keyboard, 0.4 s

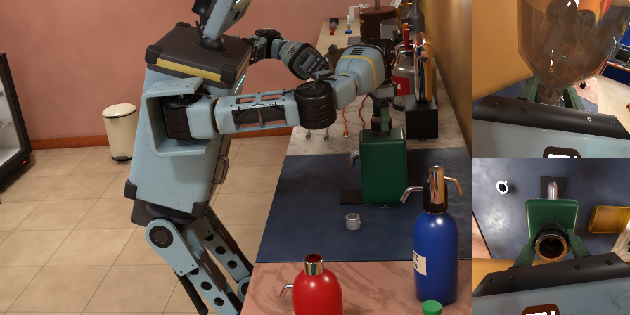R 327 656 1716, -1 100 0, -8 0 100, 59. L 268 583 1889, 31 0 -95, -95 -2 -31, 44. Base. Camera 889, -5 38 92, 99 13 0

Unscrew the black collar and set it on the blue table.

R> a1 q28 x10 L> x5
